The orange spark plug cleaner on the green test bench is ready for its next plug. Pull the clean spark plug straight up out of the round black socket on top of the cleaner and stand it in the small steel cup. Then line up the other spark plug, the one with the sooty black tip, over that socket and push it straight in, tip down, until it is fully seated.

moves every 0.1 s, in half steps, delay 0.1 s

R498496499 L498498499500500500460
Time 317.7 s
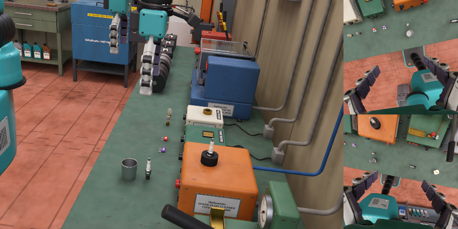C526 R500564421500600500492500400116e395480417 L471569505500600500492500400116e369475505

L507500495500500500460
L523506487500500500460
R497498501 L547514475
L574524461500500500460
L597532451499500502465
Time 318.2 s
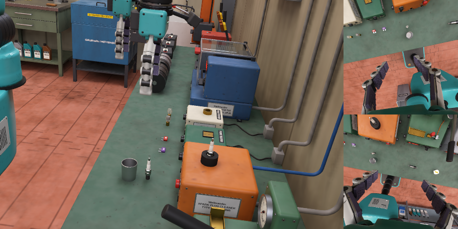C526 R500564421500600500492500400116e395480417 L476570503500600500492500400076e373475505

R498498499 L611538442
L617542439501500503500
L621544436501500503500
L621544436
L620544438499500502500
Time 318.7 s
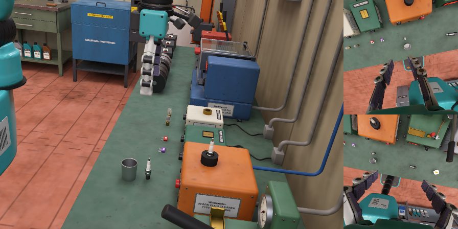C526 R500564421500600500492500400116e395480417 L498578492497600501492501400043e398478502

L619546440499500502500
L619548440499500502500
L617552439499500502500
L617556439
L613562441
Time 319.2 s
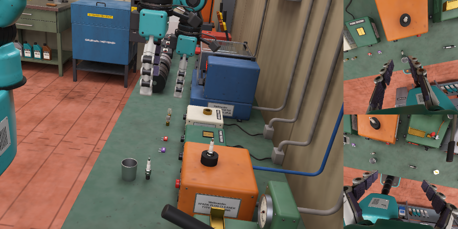C526 R500564421500600500492500400116e395480417 L522588479495600501492500400043e423491496

L611566442
L603576447
L597588451
L576596462
L549600475
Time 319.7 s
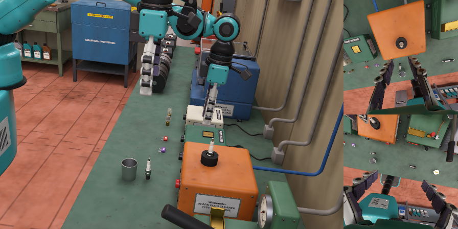C526 R500564421500600500492500400116e395479417 L543604468494600501492500400043e444512490

L523590487
L507572495
L500546500
L497524501
L497508501500500500500
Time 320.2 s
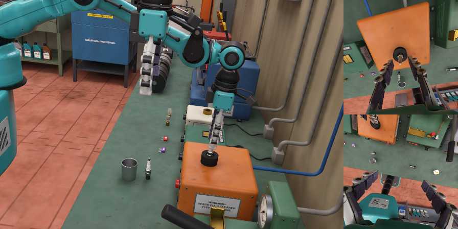C526 R500564421500600500492500400116e395479417 L548620465495600500492500400043e451525487

hold
hold
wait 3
L497494501
L496492503
hold
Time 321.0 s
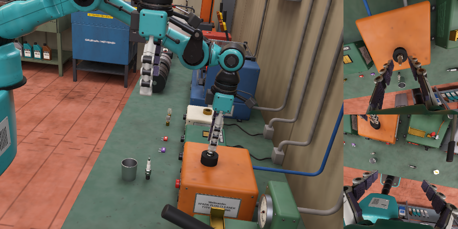C526 R500564421500600500492500400116e395479417 L548620465495600501492500400043e452526487

hold
L497496501
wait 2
L498498499500500500460
L497496501500500500460
L497496501500500500460
L497496501500500500466
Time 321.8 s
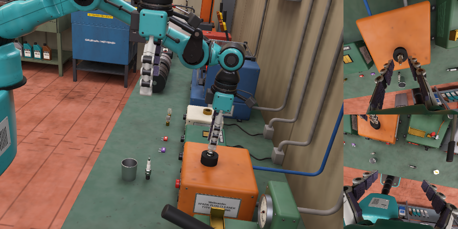C526 R500564421500600500492500400116e395479417 L548620466495600501492500400034e451526487

hold
hold
L497490501
L497476501
L496452500
L493424501
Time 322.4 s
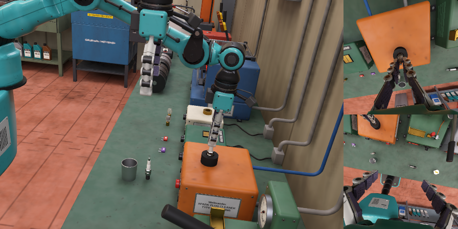C526 R500564421500600500492500400116e395479417 L548619466495600501492500400010e451525487

L475410505
L441414515
L405434523
L378460532
L364480533
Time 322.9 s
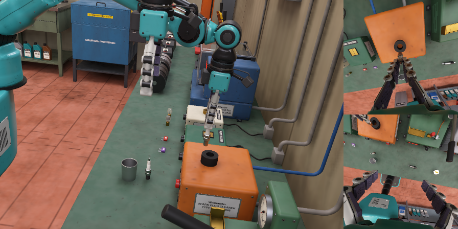C526 R500564421500600500492500400116e395479417 L541605467495600500492500400010e444512489

L358494535
L358504535
L358512535
L358522535
L361534534
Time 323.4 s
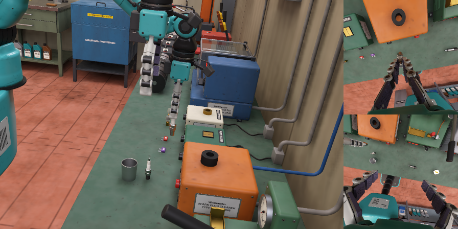C526 R500564421500600500492500400116e395480417 L515604474496600500492500400010e426493494

L371552533
L386574529
L408594522
L434610515
L457608509
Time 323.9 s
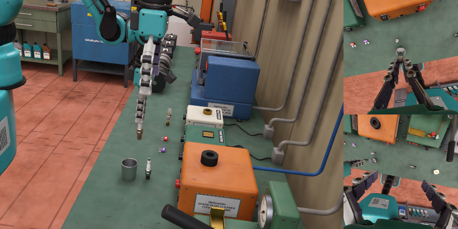C526 R500564421500600500492500400116e395480417 L491615481496600500492500400010e418487496

L478592504
L488566501
hold
L496514500
hold
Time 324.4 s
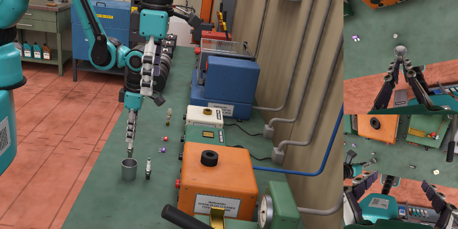C526 R500564421500600500492500400116e395480417 L486633482495600501492500400010e428495494

hold
hold
hold
hold
L500512500
L500528500
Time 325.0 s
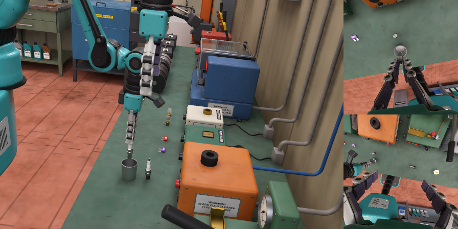C526 R500564421500600500492500400116e395480417 L485633482495600501492500400010e429495494

L500554500
L500572500
L500576500
L497566501
L497548501
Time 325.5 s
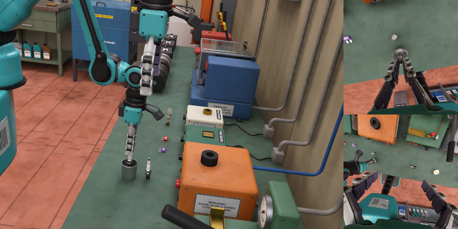C526 R500564421500600500492500400116e395480417 L486645482495600501492500400010e437503492

L496532500
L497518501
hold
hold
L498498499
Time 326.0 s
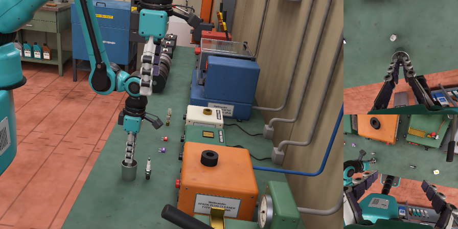C526 R500564421500600500492500400116e395480417 L486651482495600501492500400010e441508491

hold
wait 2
L497496501498502499527
hold
hold
L498498499500500500500
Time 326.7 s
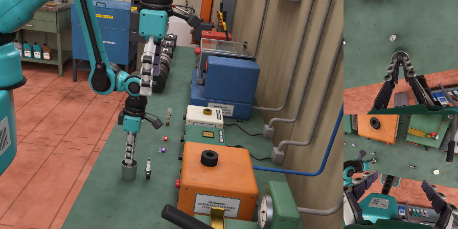C526 R500564421500600500492500400116e395480417 L486651482495600500491499400017e441508491

hold
hold
L499494502
L499482502
L497466501
